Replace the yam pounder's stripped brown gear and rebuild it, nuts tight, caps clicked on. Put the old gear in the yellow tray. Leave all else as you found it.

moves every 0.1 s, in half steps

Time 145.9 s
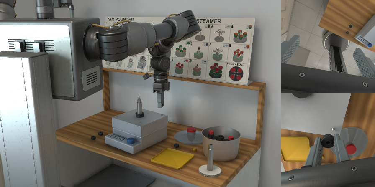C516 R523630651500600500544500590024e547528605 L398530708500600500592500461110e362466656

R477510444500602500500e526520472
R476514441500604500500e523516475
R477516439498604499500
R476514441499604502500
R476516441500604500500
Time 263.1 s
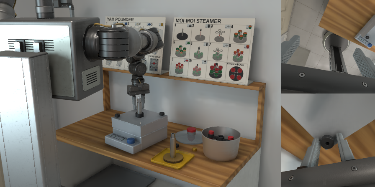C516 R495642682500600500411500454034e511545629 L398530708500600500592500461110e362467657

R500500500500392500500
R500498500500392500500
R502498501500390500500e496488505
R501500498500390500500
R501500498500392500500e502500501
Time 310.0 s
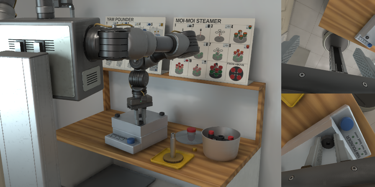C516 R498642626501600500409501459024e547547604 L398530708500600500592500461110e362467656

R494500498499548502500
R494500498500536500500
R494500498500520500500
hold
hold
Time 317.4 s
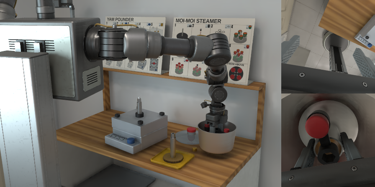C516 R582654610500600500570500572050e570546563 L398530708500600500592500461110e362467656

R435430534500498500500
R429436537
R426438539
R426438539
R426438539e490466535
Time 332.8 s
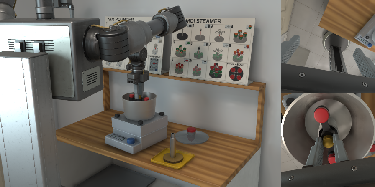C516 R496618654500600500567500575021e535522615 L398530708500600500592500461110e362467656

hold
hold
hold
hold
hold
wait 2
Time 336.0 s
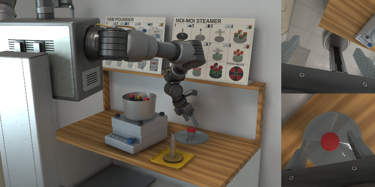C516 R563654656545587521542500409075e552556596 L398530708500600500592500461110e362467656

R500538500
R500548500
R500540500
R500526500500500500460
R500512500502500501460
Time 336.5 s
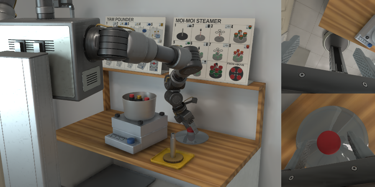C516 R563664656546587520542500409075e549563598 L398530708500600500592500461110e362467656

R499504497500500500460
R499498497500500500460
R500498500500500500460
R502500501500500500460
R499500502500500500490
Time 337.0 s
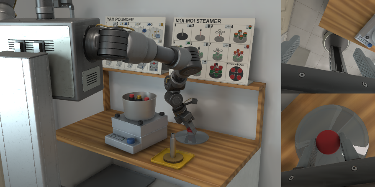C516 R563665656545587521542500409044e549563597 L398530708500600500592500461110e362467656

R498500499500500500490
R500500500500500500490
hold
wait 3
R498490499
R496476499
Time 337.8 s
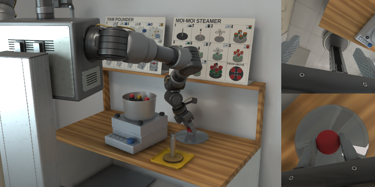C516 R563663656545587521542500409044e549563597 L398530708500600500592500461110e362467656

R496454500
R491434501
R487408501e518440498
R485392500500500500500e519432497
R481380499e517426496
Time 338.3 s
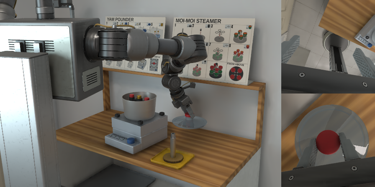C516 R560641656545587521542500409044e554551596 L398530708500600500592500461110e362467656

R474376500e503416508
R463378500e487392521
R452380500e474370528
R444384499e461366528
R436394498e448376529
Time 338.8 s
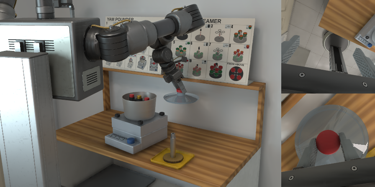C516 R548609656545587522542501409044e550521600 L398530708500600500592500461110e362467656

R417418497e434396536
R400448497e424424545
R385474497e406440557
R376488498e396456562
R376496498e393470558
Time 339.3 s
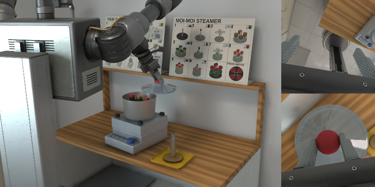C516 R519599655546587521542500409044e528501613 L398530708500600500592500461110e362467656

R382500498e390472549
R402504498e407484538
R426506496
R454512497
R478516500
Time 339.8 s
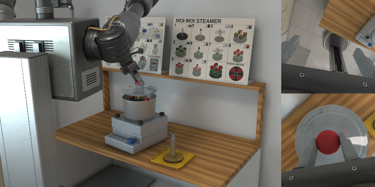C516 R498601655546587521542500409044e507499623 L398530708500600500592500461110e362467656

R493510501
hold
R498500499
hold
hold
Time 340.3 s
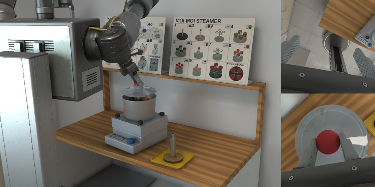C516 R498602655545587521542500409044e506500624 L398530708500600500592500461110e362467656

hold
hold
R501506498
R501514498
R499518497
R498518499
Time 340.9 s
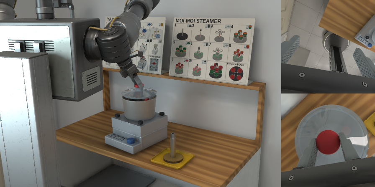C516 R498605655545587521542500409044e506502625 L398530708500600500592500461110e362467656

R500516500
R500514500
R500512500
R500510500
hold
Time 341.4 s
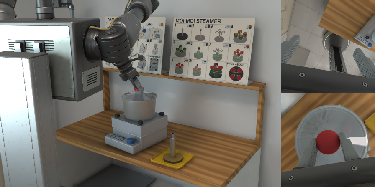C516 R498608655545587521542500409044e506505626 L398530708500600500592500461110e362467656

hold
R500498500
hold
hold
hold
R501500498500500500522
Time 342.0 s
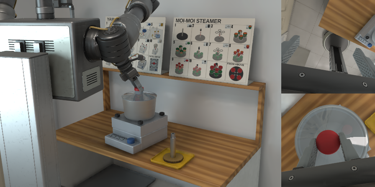C516 R498608655545587521542500409044e506505626 L398530708500600500592500461110e362467656

hold
hold
hold
R500500500
hold
hold
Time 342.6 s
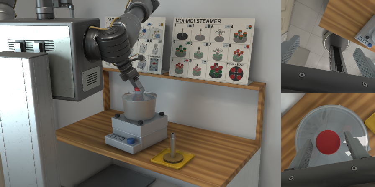C516 R498608655545587521542500409066e506505626 L398530708500600500592500461110e362467656

R498490499
R499476497500500500524
R501458498
R498442495499500502500e497440475
R493426475496500509500e507414455
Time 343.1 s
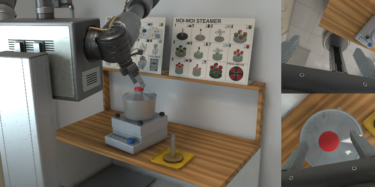C516 R498600654545587521542500409090e506497622 L398530708500600500592500461110e362467656

R488418454493500519500e536414437
R485428440488500525500e560434429
R487444437487500527500e566454432
R490462451489500522500e553472448
R493478469492500514500e534484468
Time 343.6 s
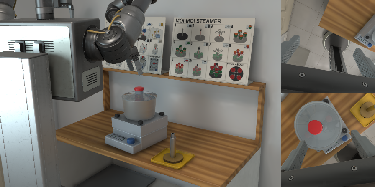C516 R494583640527595513542501409090e518481606 L398530708500600500592500461110e362467656

R494490487
hold
hold
hold
hold
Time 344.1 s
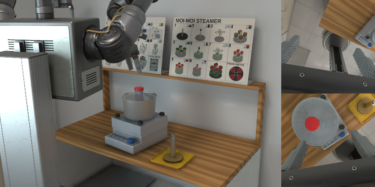C516 R493581639524596511542500409090e520480604 L398530708500600500592500461110e362467656

hold
R503500499
R503500499
hold
hold
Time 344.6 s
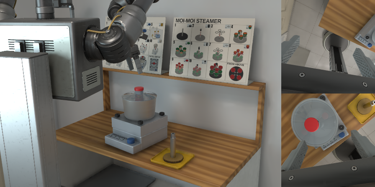C516 R494581639524596511542500409090e521480604 L398530708500600500592500461110e362467656

R501500498499500502500
hold
hold
hold
hold
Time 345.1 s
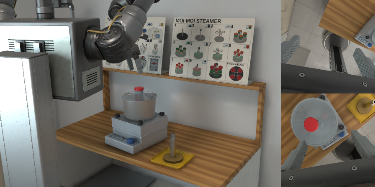C516 R494582638523597511542500409090e521480604 L398530708500600500592500461110e362467656

hold
hold
R500500500
hold
hold
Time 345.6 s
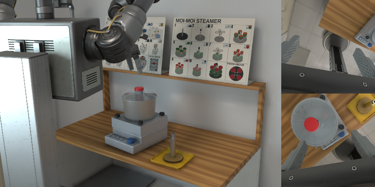C516 R494582639523597511542500409090e521480604 L398530708500600500592500461110e362467656

hold
hold
hold
hold
hold
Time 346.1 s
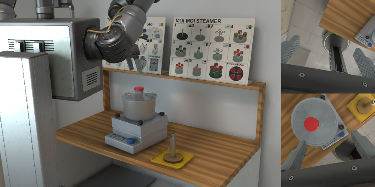C516 R494582639523597511542500409090e521480604 L398530708500600500592500461110e362467656

done
